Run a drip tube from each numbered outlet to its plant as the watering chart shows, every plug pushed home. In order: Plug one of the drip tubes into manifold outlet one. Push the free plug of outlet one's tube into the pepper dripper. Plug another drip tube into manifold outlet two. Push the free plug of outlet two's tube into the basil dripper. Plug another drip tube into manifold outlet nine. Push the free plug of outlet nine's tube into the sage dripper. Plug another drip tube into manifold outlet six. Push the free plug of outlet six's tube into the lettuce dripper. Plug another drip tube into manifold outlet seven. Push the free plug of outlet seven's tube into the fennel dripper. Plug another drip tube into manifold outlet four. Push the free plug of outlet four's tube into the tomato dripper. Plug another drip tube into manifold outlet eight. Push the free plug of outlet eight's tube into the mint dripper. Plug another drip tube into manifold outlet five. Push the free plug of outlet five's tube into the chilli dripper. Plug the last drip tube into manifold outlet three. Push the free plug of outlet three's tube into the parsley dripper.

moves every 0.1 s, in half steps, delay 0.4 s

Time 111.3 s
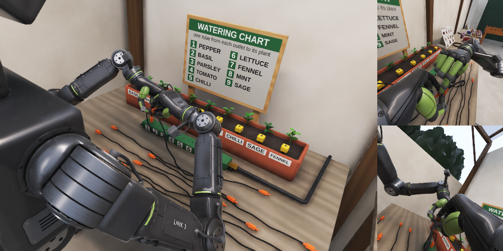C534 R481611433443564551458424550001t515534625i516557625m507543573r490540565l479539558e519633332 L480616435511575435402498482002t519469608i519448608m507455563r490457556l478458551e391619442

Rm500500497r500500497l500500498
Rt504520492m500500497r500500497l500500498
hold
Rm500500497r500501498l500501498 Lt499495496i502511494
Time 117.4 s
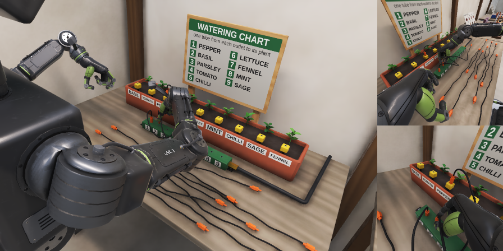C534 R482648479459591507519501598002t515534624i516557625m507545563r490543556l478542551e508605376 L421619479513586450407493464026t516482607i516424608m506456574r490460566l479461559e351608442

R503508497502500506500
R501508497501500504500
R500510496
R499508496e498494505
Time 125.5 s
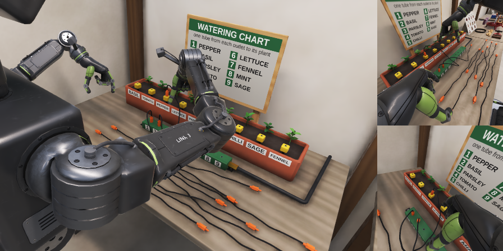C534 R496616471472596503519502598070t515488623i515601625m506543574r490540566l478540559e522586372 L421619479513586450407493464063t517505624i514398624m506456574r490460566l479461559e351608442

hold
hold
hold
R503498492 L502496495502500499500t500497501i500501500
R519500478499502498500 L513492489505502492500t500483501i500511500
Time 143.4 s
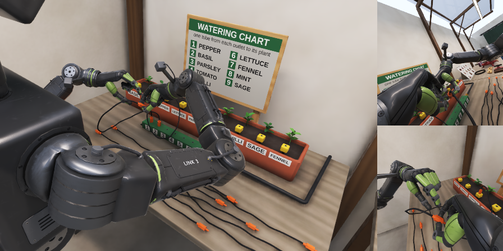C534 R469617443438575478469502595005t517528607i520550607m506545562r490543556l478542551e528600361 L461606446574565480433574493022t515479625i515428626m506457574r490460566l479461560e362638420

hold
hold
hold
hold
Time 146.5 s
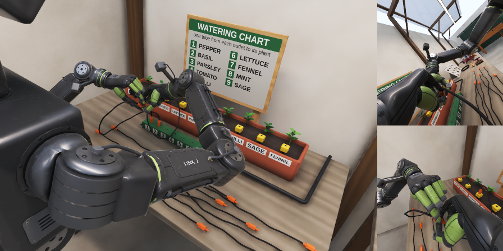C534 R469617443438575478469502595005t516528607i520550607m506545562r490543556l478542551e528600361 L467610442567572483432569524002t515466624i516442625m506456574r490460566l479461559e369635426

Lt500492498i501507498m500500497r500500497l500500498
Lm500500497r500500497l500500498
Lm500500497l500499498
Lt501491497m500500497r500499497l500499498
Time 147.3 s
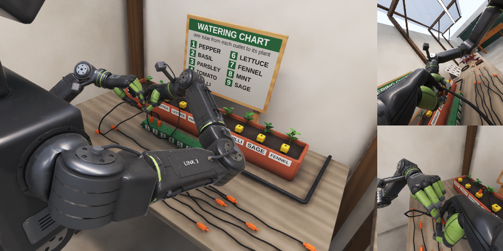C534 R469617443438575478469502595005t516528607i520550607m506545562r490543556l478542551e528600361 L467610442567572483432569524001t515465624i516441625m507456567r490460559l478459553e369635426

Rt499495501i499504500
Rt499490500i499515500m500499503r500499502l500499501
Rt497484506i498528500m500499506r500496503l501498505 Lm500500499r500498499
Rt499490501i495525499m500500507r500499505l500499503 L501498497
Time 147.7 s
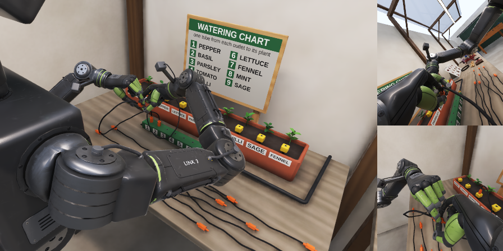C534 R469617443438575478469502595006t516527607i520551607m506545562r490543556l478542551e528600361 L467610442567572483432569524002t516466624i516442625m507456564r490459557l478458552e369635426

R501498497t500499498i497512500m500500506r500499504l501498506
Rt502505495i498500500m500500506r500502505
Ri500497501r500499505
Rr500499504l500500502
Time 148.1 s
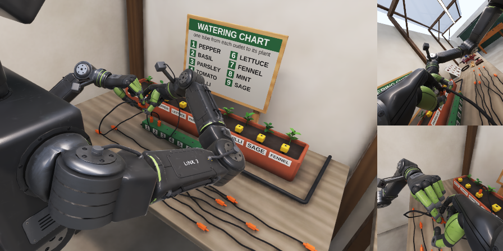C534 R469617443438575478469502595032t514513611i518576607m506544568r490540559l478540555e528600361 L467610442567572483432569524002t516465624i516442625m507455563r490457556l478458551e369635426

Rt500501500m500500501
hold
R501500497r500500501
R506502500
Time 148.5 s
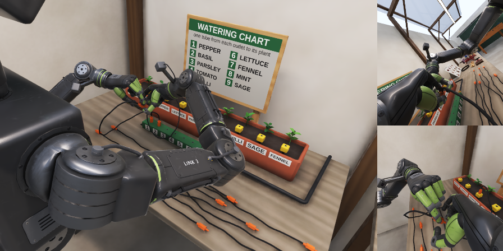C534 R469617443438575478469502595027t516518606i516576607m506544573r490540565l479539559e528600361 L467610442567572483432569524002t516465624i516442625m507455563r490457556l478458551e369635426

R515506501
R526504505 L497496503499498503500
R536496510 L491496514497494503500
R536488510 L478494532491486505500
R528484506 L466492552487478510500
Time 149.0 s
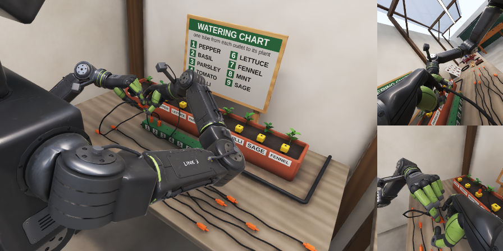C534 R470618443438575478469502595026t516518606i516576608m506543574r490540566l478539559e528601361 L467610442567572483432569524002t516465624i516442625m507455563r490457556l478458551e369635426

R516486502 L459490565484474513500
R507492497501502497500 L455490571482472514500
R508492493503506492500 L454490574481470512500
R516486487506512487500 L456488573481470512500
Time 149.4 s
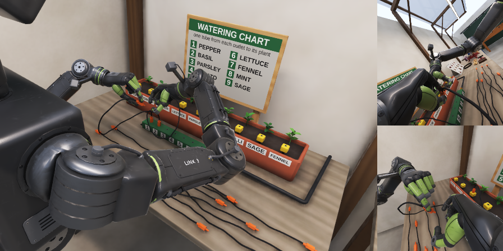C534 R478616446438575478469502595026t516518606i516576608m506543574r490540566l478539559e528599361 L463610450565574485427567513002t516465624i516442625m507455563r490457556l478458551e365633427

R523482482508518482500 L456488573482470514500
R528480478510522477500 L456488573484468515500
R528480478510522477500 L456490573484468513500
R523482482509518479500 L454490574482470514500
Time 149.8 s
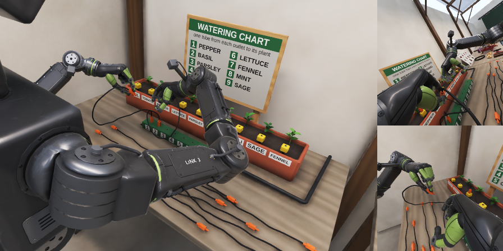C534 R480614445441579482474502596026t516518606i516576608m506543574r490540566l478539559e531597359 L452608467561578488421560486002t516465624i516442625m507455563r490457556l478458551e358627431

R515488488505512485500 L456490575482470514500
R508494493502506493500 L461490575482468514500
R505496496501502497500 L472492577482468514500
L490494579482470514500t501489497i502509497
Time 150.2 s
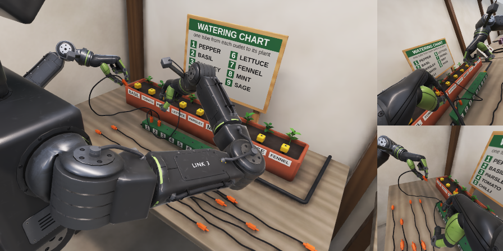C534 R486611442454589497489498599026t516518606i516576608m506543574r490540566l478539559e537593351 L442606483556582490422548460002t516465624i516442625m507455563r490457556l478458551e353620435

L509498578482470514500t501490497
L524500579482470514500t501488496i502510496
L532502582484468515500t501487496i502513495
L536502581484468515500t502485495i502514495
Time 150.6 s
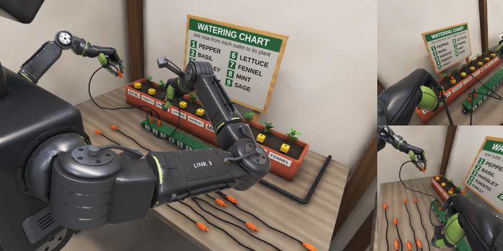C534 R487611441457590499492497600026t516518606i516576608m506543574r490540566l478539559e538592350 L436605501550586490430533437001t516465624i516442625m507455563r490457556l478458551e355612442

L536502581484470513500t502483494i502516494
L535504579484470513500t501481493i502518493
L529510564487474511500
L522520545491482510500
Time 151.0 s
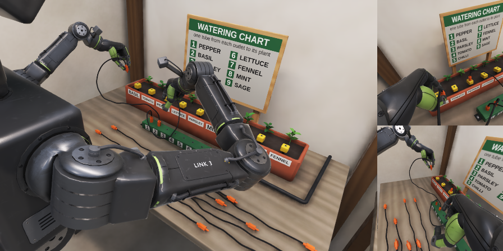C534 R488611441457590499492497600026t516518606i516576608m506543574r490540566l478539559e538592350 L441606520544589488445516418001t516465624i517442625m507455562r490457556l478458551e370603450

L514534525496490506500t502481493
L507546508
L502552499503498501500t502484494i503515494
L500550496t501490497i502509497
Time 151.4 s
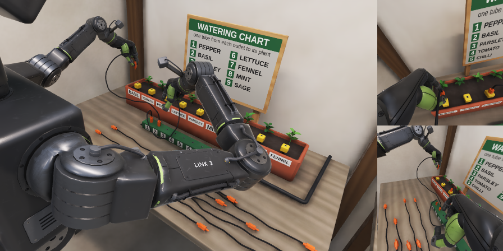C534 R488611441457590499492497600026t516518606i516576608m506543574r490540566l478539559e538592350 L446609535540590485460502408001t515464624i516442625m507455562r490457556l478458551e387590455

L502540495t501492498i501507498
L502528495
L502516495
Lt501491497i501508497
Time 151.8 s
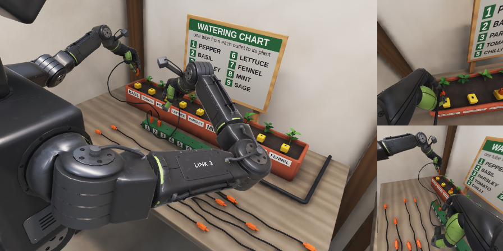C534 R487610441457590499492497600026t516518606i516576608m506543574r490540566l478539559e538592350 L447620537539591485462501407001t515464624i516442625m507455562r490457556l478458551e388593454

L500498496
hold
hold
hold
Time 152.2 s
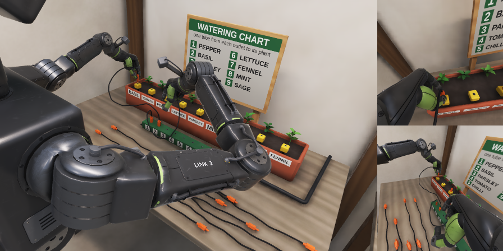C534 R488611441457590499492497600026t516518606i516576608m506543574r490540566l478539559e538592350 L447625537539591486462501407001t515465624i516441625m507455562r490457556l478458551e388596453

hold
hold
L500496494
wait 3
L500498496496496500500
L500500496493490498500
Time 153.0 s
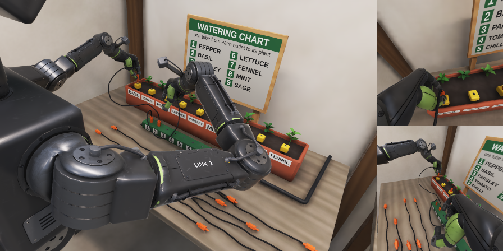C534 R488611441457590499492497600026t516518606i516576608m506543574r490540566l478539559e538592350 L447625536539591486462501407001t515465624i516441625m507455562r490457556l478458551e388596453

L500504494492486497500
L500506494490486497500
L498508494493490498500
L500508496497494499500
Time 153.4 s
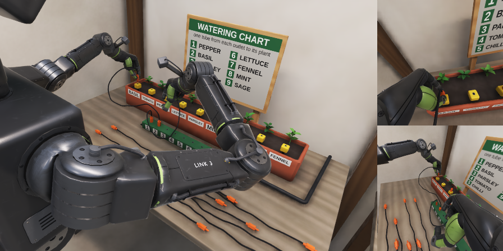C534 R488611441457590499492497600026t516518606i516576608m506543574r490540566l478539559e538592350 L447625536540591484464499407001t515465624i516441625m507455562r490457556l478458551e388596453

L500510496
L500512496t501490497i502509497
L500512496498500501500t501488497i502511497
L499512496t501486496i502513496
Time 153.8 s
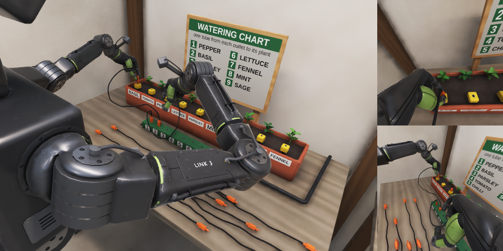C534 R488611441457590499492497600026t516518606i516576608m506543574r490540566l478539559e538592350 L447627536543589483473495404001t515465624i516441625m507455562r490457556l478458551e388597453

Lt501484495i502515495
Lt501482493i502517493
Lt501481492i503519492
hold
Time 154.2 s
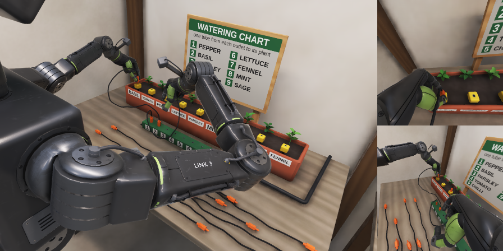C534 R488611441457590499492497600026t516518606i516576608m506543574r490540566l478539559e538592350 L447629536543589483473494404001t516464624i516441625m507455562r490457556l478458551e388598452

hold
Lt502481493
Lt502477491i504522491
L500506494t503473488i505526488
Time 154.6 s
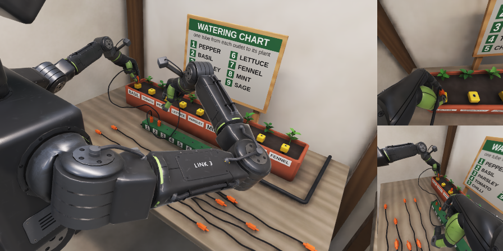C534 R488611441457590499492497600026t516518606i516576608m506543574r490540566l478539559e538592350 L447629536543588483473494404000t515464624i516441625m507455562r490457556l478458551e388598452

L500512494t503472487i505527487
L498520494
L497528493
L497534493499500503500
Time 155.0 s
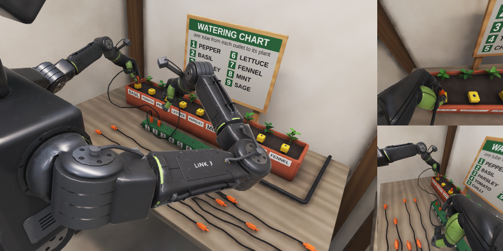C534 R488610441457590499492497600026t516518606i516576608m506543574r490540566l478539559e538592350 L447629536543588483473495404000t516463624i517442625m507455562r490457556l478458551e388598452

L497536493
hold
L500508496t502480490
L501500497t502480491
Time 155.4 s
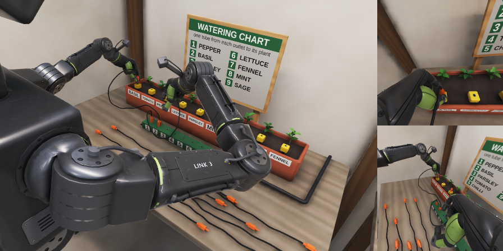C534 R488610441457590499492497600026t516518606i516576608m506543574r490540566l478539559e538592350 L447630535544588484474496404000t517462623i517441625m507455562r490457556l478458551e388599452

L502494499t498504503i499498502m500501512r500503510l501503509
L501492497t499503503
L501492497t499501503i499499502
Lt500498501i500502501r500500503
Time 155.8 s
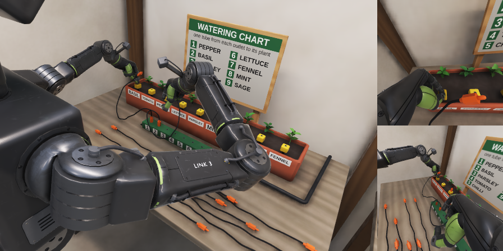C534 R488611441457590499492497600026t516518606i516576608m506543574r490540566l478539559e538592350 L447632535543589483474495404000t517456621i518448623m507455562r490457556l478458551e388600452

Li500504500
L499496496t501489496i502510496m500500499r500500499l500500499
Lt501484494i502515494m500500497r500500497l501500497
Lt502482493i503516493
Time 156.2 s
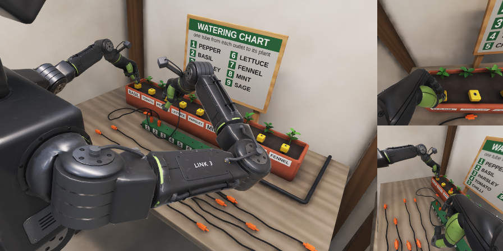C534 R488611441457590499492497600026t516518606i516576608m506543574r490540566l478539559e538592350 L447631536543589483474494404000t515459625i516446626m507456574r490460566l479461559e388599452

L500496496t502481492i504518492m500500497r500500497
Lt503478490i504521490m500500497r500500497l501500497
L500494496i503522490r500500498l500500498
L500484496t501495498i501506498m500500499r500500499l500500499
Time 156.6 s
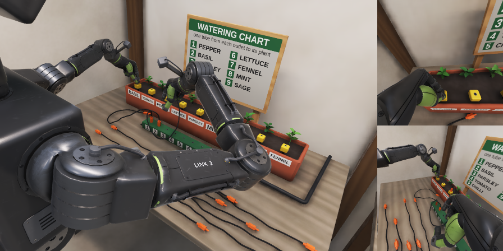C534 R488611441457590499492497600026t516518606i516576608m506543574r490540566l478539559e538592350 L447631536543589483474494404000t515457624i517448626m507456572r490460563l479461557e388599452

L499470496t500530504i498472503m500500503r500500502l500500503
L495458491501502502500t500553500i498452500m500500505r500500504
L489454483501504504500t501553498i499449497r500500504l500500503
L474460465503510507500t501533495r500500502l500500502
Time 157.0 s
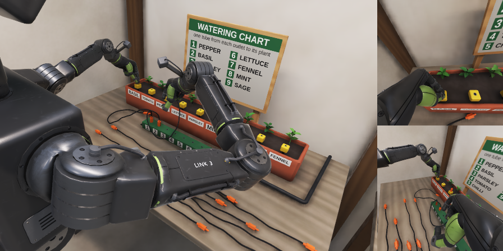C534 R488611441457590499492497600026t516518606i516576608m506543574r490540566l478539559e538592350 L447630536543589483474494404000t514456624i517447626m507456569r490460561l479461555e388599452

L456472447503516514500r500500502
L441480431505520517500i500497499l500500501
L435486420505524519500
L432490415505526519500
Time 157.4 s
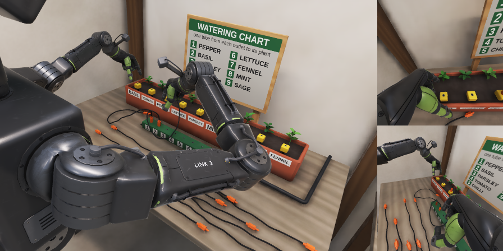C534 R488611441457590499492497600026t516518606i516576608m506543574r490540566l478539559e538592350 L444622532540590483470495405066t515508624i515397624m507456574r490460565l479461558e383599452

L433494417504526520500e417504479
L440510424504526522500
L450532432504526522500
L462560442504526522500
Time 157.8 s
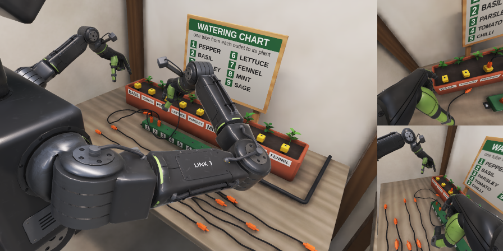C534 R487610441457590499492497600026t516518606i516576608m506543574r490540566l478539559e538592350 L430619516523596483456494410072t515512623i515394623m507456574r490460566l479461559e366604449

L472580451505526519500
L478586455505524519500
L481578462505522517500
L488556470502516512500
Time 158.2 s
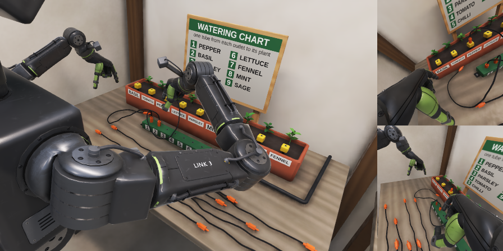C534 R488610441457590499492497600026t516518606i516576608m506543574r490540566l478539559e538592350 L418626502504599485441490420072t515512623i515394623m507456574r490460566l479461559e351605443

L493534481501508508500
L496514491501504504500
hold
hold
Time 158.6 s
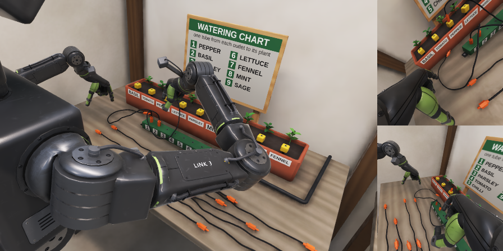C534 R488611441457590499492497600026t516518606i516576608m506543574r490540566l478539559e538592350 L414643494489599489431484429072t515512623i515394623m507456574r490460566l479461559e344609438

hold
hold
hold
hold
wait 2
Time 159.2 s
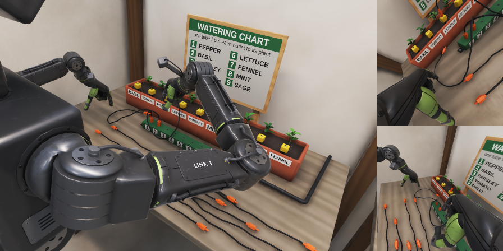C534 R488611441457590499492497600026t516518606i516576608m506543574r490540566l478539559e538592350 L413645494487599489430483431072t515512623i515394623m507456574r490460566l479461559e344609437

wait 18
L501512497
L503530497
L502544495
L502546495
L502542495
L500534496
L498522494
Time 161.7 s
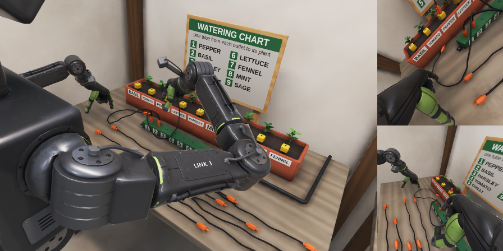C534 R488611441457590499492497600026t516518606i516576608m506543574r490540566l478539559e538592350 L414651494487599489430483431072t515512623i515394623m507456574r490460566l479461559e344611436

L492512490
L482504486
L475498480
L472496477
